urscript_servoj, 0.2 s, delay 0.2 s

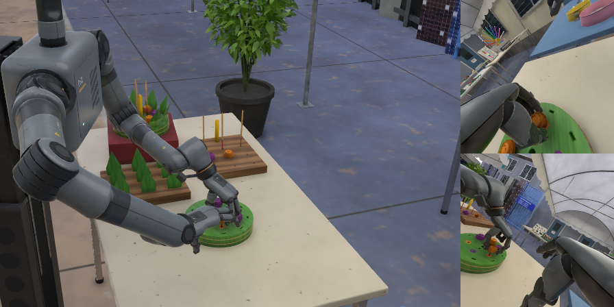R joints 50 85 -89 109 -125 -18 -156, 470 -165 172, 29 41 -87, 66 57 49, 96, tips 17 -13 122, 29 106 123, 6 107 125, -18 107 121. L joints 8 27 -49 107 2 -60 40, 484 50 74, -1 -1 -100, -94 33 0, 28, tips 16 -23 123, 25 -67 124, 6 -67 124, -14 -43 56. Torso joints 767. Base. Camera 547 -1357 1038, -3 88 -47, 100 5 3
servoj([0.8696, 1.4869, -1.5510, 1.9061, -2.1803, -0.3093, -2.7202]) # right
rq_move(0) # right
set_thumb([0.017, -0.013, 0.122]) # right
set_index([0.029, 0.106, 0.123]) # right
set_middle([0.006, 0.107, 0.125]) # right
set_ring([-0.018, 0.107, 0.121]) # right
servoj([0.1428, 0.4782, -0.8567, 1.8676, 0.0295, -1.0534, 0.6972]) # left
rq_move(182) # left
set_thumb([0.016, -0.023, 0.123]) # left
set_index([0.025, -0.067, 0.124]) # left
set_middle([0.006, -0.067, 0.124]) # left
set_ring([-0.014, -0.043, 0.056]) # left
set_torso([0.767])
set_base([0.000, 0.000, 0.0000])

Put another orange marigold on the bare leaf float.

set_index([0.029, 0.106, 0.124]) # right
servoj([0.1382, 0.4706, -0.8619, 1.8374, 0.0179, -1.0255, 0.7009]) # left
rq_move(220) # left
set_thumb([0.017, -0.034, 0.121]) # left
set_index([0.025, -0.062, 0.123]) # left
set_middle([0.006, -0.061, 0.122]) # left
set_ring([-0.013, -0.042, 0.057]) # left
set_base([0.000, 0.000, 0.0002])
